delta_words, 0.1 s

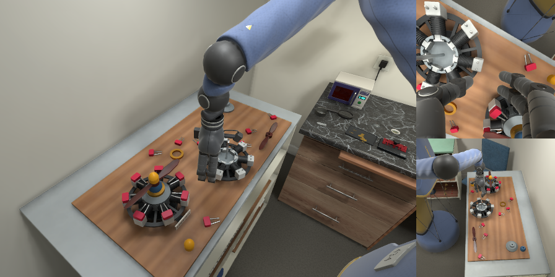R 27 559 489, 1 100 1, -19 1 -98, 48, tips 0 -36 176, 15 35 178, -15 35 178. Base. Camera 672, 3 66 75, 100 -4 0

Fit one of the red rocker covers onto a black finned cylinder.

R left 3 down 3 near 56 tipnear 1 ccw 9 open 1t500499500i500500500m500500500 B500500500
